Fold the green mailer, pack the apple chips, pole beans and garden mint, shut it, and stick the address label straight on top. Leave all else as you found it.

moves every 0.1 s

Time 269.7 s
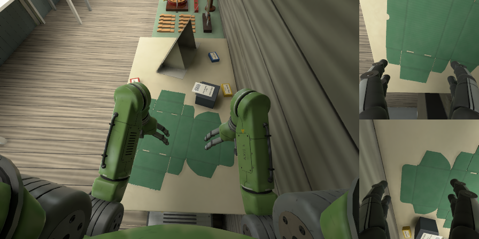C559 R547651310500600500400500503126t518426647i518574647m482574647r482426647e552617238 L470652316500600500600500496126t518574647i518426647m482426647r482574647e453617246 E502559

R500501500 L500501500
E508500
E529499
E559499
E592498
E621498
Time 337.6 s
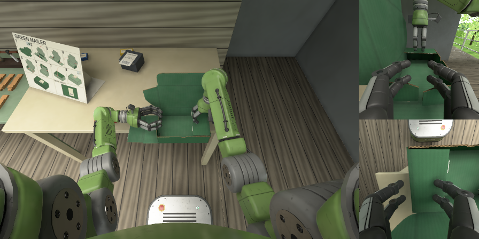C559 R532670349500600500400500500062t518461647i518539646m482538646r482461646e545621274 L478670348599514501501499400034t518525646i518475646m482475647r482525647e440635279 E500559

Ri500503501
Ri500502501m500503501
R500510499i500500501m500500501r500501500 Lr500500499
R499527497t500509498i500487498m500486498r500513498
R499536496t500519496i500472494m500471494r500527494
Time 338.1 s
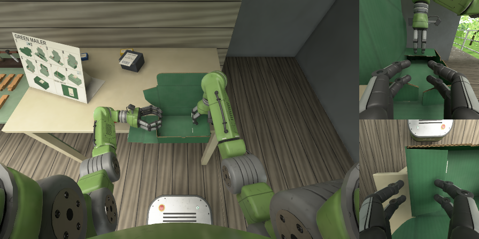C559 R532674349500600500400500500058t518463646i518537647m482538647r482464646e546623274 L478670348599514501501499400034t518525646i518475646m482475647r482525646e440635279 E500559

R501530497t500531490i500457484m500456484r500542484 Lr500501500
R502520499t500528490i500462484m500462484r500540483
R502516500t500513496i500485495m500484494r500523492
R503518499t500504499i500495499m500495499r500510498 Lm500499499
R504521499t500498501i500501501m500501501r500499501
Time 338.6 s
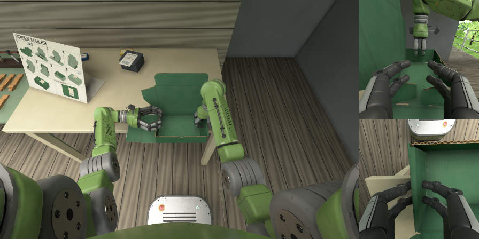C559 R533681349500600501400500500013t518483641i518513640m482513640r482484641e546626274 L478670348599514501501499400034t518525646i518475646m482471647r482524646e440635281 E500559

R504523499i500501501m500501501r500498501 Lm500502499r500502500
R505519499 Lm500502500r500503501
R505512499t500497503i500502504m500501504r500499503e501506499
R506508498t500504501i500491500m500490500r500509500e501507499 Le499498502
Rt500515496i500476492m500476492r500524492e501505499
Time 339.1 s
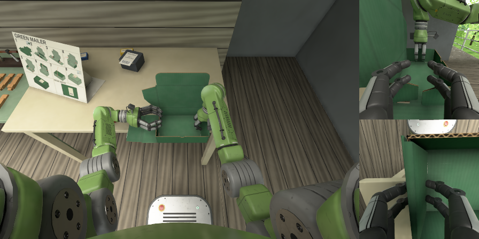C559 R534686348499600501400499500023t518480644i518520644m482520644r482481644e547629272 L478669348599514501501499400034t518525646i518475646m482475646r482526647e440635279 E500559

R506504499t500526487i500461478m500461477r500538478
R506504499t500527485i500460476m500459475r500541475 Lr500500499
R504502500i500467479m500466479 Lm500499501r500499500
R503499500t500524487i500468481m500468481r500537476
R504498500
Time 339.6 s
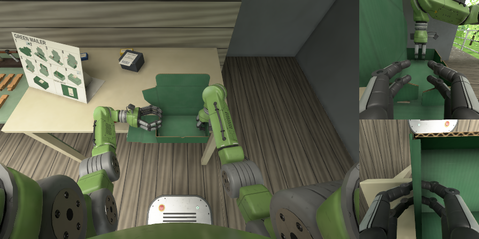C559 R535687348500600500400500500003t518490641i518508641m482508641r482490642e547629272 L478669348599514501501499400034t518525646i518475646m482475647r482526647e440634279 E500559

R504498500i500467480m500467480
Ri500466478m500466478
hold
hold
R502503500t500521488i500468480m500468480r500534478
R502506500t500517491i500474485m500473485r500529483
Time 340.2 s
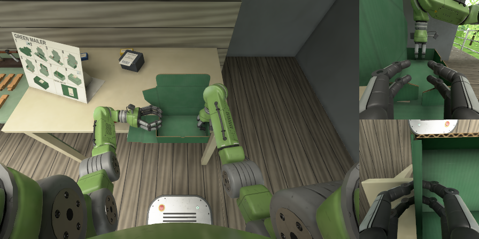C559 R536687348500600500400500500002t518490642i518509642m482509642r482490643e547629272 L478669348599514501501499400034t518525646i518475646m482475647r482525647e440634279 E500559

R502508500t500514493i500477488m500477488r500525486 Lr500500499
R502512499t500512495i500480491m500480491r500522489 Lr500500499
R502515499t500510495i500483492m500483492r500520489
R502517499t500509496r500519491 Lm500500499
R502518499i500484493r500517492
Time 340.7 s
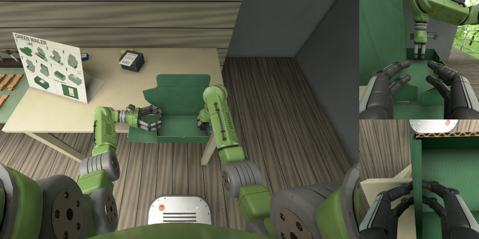C559 R536688349500600501400500500003t519490642i518509642m482509642r482490642e547630273 L478669348599514501501499400034t518525646i518475646m482474647r482524646e440634281 E500559

R502516499t500508497i500485494m500484493r500516493 Lr500502501
R502511499m500485494
R502506499t500507497i500486495m500486494r500515494 Lm500501500r500503501
R502505499
Rm500486494
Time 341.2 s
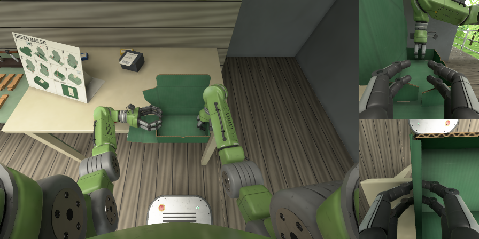C559 R536687348500600501400500500004t519489643i518509642m482509642r482489643e547630272 L478669348599514501501499400034t518525646i518475646m482476646r482525647e440634280 E500559

Rt500507497
Ri500486494r500515494
L500502499500500501500t500504500i500497500m500496500r500505500
L494489494505500509500t500509500i500492500m500489500r500512500
L486475488512500517500t500514500i500487500m500481500r500519500
L480470485517501524500t500516500i500483500m500481500r500519499
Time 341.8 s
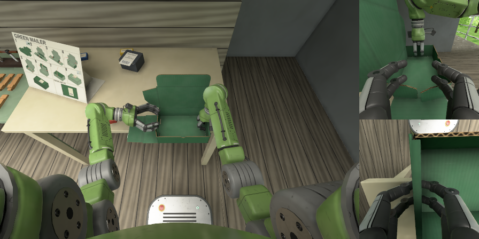C559 R536687348500600501400500500004t519489643i518509642m482509642r482489643e547630272 L474663345595531504500511401056t518536646i518465646m482462646r482539647e441634273 E500559

L476477484519502526500t500517500i500482500m500483500r500516499
L469489485521507525500t500517500i500482500m500485500r500514500
L463499485523513522500t500513500i500486500m500488500r500511500
L458506486523518520500
L456511486522520519500r500503500
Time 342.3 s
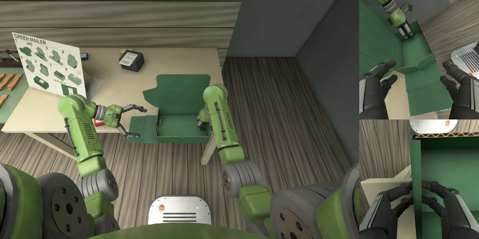C559 R536687348500600501400500500004t519489643i518509642m482509642r482489643e547630272 L454661337577564508472544415098t518557647i518443647m482443647r482557646e442632264 E500559

L455513486522522519500
L455514486522522518500
Re500502500 L455517485522522518500e497489493
L456523485521522517500e498497492
Re500499500 L462534487518520513500e497510494
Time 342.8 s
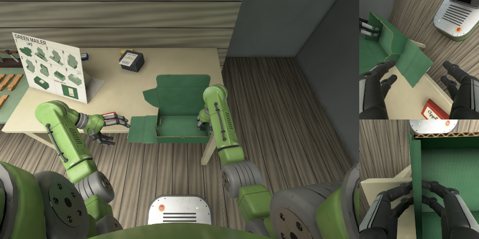C559 R536687348500600501400500500004t519489643i518509642m482509642r482489643e547630272 L430670329558581511430556455099t518558647i518442647m482442647r482558646e440628262 E500559

L467545489515517509500
L470551490513516507500
L474553491512514505500
L485556494509510499500
L498557497506505493500
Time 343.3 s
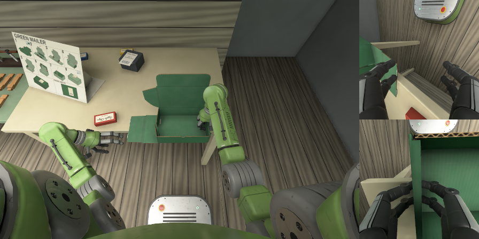C559 R536687348500600501400500500004t519489643i518509642m482509642r482489643e547629272 L418696325558580513421560485099t518558647i518442647m482442647r482558646e436640261 E500559

L509550499503502491500
L516539499501500492500
L523523500
L526509500500499499500
L518502500
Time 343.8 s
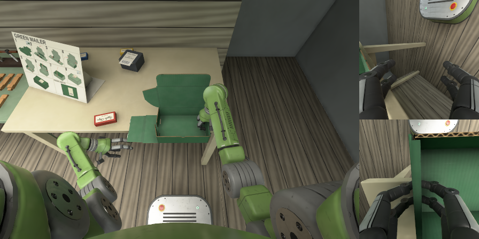C559 R536687348500600501400500500004t519489643i518509642m482509642r482489643e547629272 L428709324566574514428568486099t518558647i518442647m482442647r482558646e437644261 E500559

hold
hold
hold
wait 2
L501500500
hold
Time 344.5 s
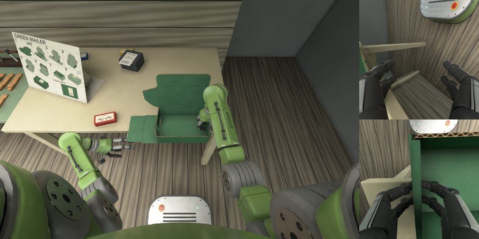C559 R536687348500600501400500500004t519489643i518509642m482509642r482489643e547629272 L429709324566574514428568486099t518558647i518442647m482442647r482558646e438644260 E500559

hold
hold
L501490499t500496500i500502500m500503500r500497500
L502477499t500489500i500512501m500513501r500487501
L505466500t500477499i500531499m500531499r500469499
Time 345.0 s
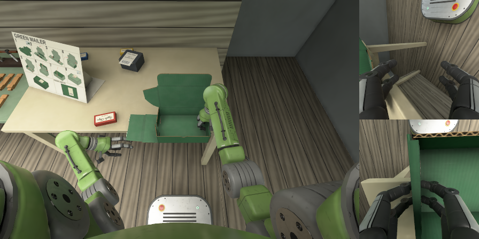C559 R536687348500600501400500500004t519489643i518509642m482509642r482489643e547629272 L429703324566574515427567486084t518549647i518450647m482451647r482550647e439644259 E500559

L510460501500502501500t500474498i500537496m500536496r500463496
Rm500487495 L513454503499507506500t500467493i500545487m500544487r500455487
L515451505498512513500t500511501i500484501m500481501r500516501
L520452507497514516500i500471504m500463504
Ri500488495 L525455509497514517500t500504502i500487504m500474506r500513504
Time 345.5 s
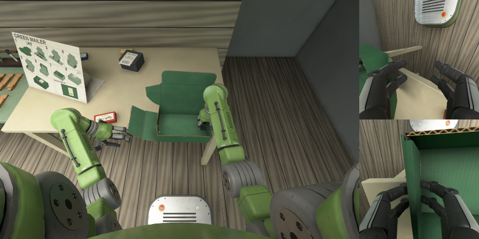C559 R536687348500600501400500500004t519488643i518508642m482508642r482488643e547629272 L436678326551586504414552496064t518542647i518462647m482459647r482538647e443636258 E500559

L530460520496512518500t500495500i500501500m500487500r500499500
Rt500509496i500490496m500489496r500517492 L535464532496509520500t500501500i500498500m500492499r500502500
L539470537498504521500t500506500m500492499
Rt500512494i500492497m500492497r500520490 L541475535501499521500t500503500i500496500m500498499r500504500
Rt500513494i500493498m500493498 L541481532503496520500i500499500m500502500r500501500
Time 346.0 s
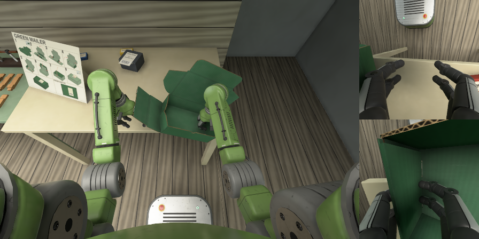C559 R536687348499600501400499500006t519484645i518507641m482506641r482485645e547629271 L454662342516599497401516503062t518539647i518461647m482452647r482539647e449626270 E500559

L540485528503496518500m500504500
L538492517502498513500m500504500
Ri500493499r500523489 L536498506501499507500m500503499
L534508500t500501500m500503499
L532517500
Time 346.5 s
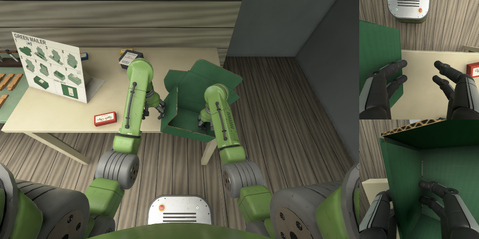C559 R537687348500600501400500500006t519485645i518507641m482506641r482485645e547629272 L471659348499600500400499499052t518539647i518471646m482470645r482539647e458623277 E500559

Rm500494499 L529528499i500494500
Rt500512495i500490496m500491496r500521491 L528536498i500483501m500484501
L523530498i500473503m500474503
R501502501500500500500 L502501501500500500500t500495500m500475503r500495500
L502499502500500502500i500470502m500471503
